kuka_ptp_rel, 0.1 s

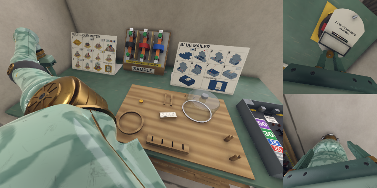R joints 28 23 -116 50 -161 26 -58, 167 -253 440, -1 0 -100, -63 -78 0, 110. L joints 121 118 -72 36 97 -128 -161, -67 816 1002, 0 0 -100, -88 48 0, 23. Torso joints 329. Base. Head 58 44. Camera 112 71 1369, 38 61 -69, 85 -52 0

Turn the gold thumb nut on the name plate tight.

L: GRIP(37.7)
